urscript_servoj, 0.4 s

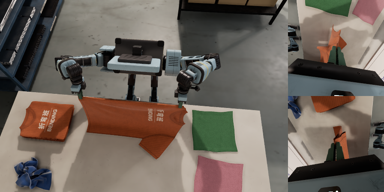R joints 165 55 -82 97 -75 112 -44, 484 -329 1136, 33 0 -94, -94 0 -33, 5. L joints 10 131 62 96 119 -95 131, 490 300 1137, 33 -1 -94, 94 -1 33, 4. Torso joints 267. Base. Camera 1093 173 2418, -45 -7 -89, -10 99 -3
servoj([2.8818, 0.9612, -1.4380, 1.6852, -1.3047, 1.9632, -0.7756]) # right
rq_move(244) # right
servoj([0.1755, 2.2921, 1.0817, 1.6831, 2.0770, -1.6502, 2.2847]) # left
rq_move(247) # left
set_torso([0.267])
set_base([0.000, 0.000, 0.0000])

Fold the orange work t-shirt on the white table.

servoj([2.8848, 0.9592, -1.4362, 1.6826, -1.3036, 1.9677, -0.7752]) # right
rq_move(241) # right
servoj([0.1785, 2.2920, 1.0820, 1.6801, 2.0755, -1.6516, 2.2822]) # left
rq_move(255) # left
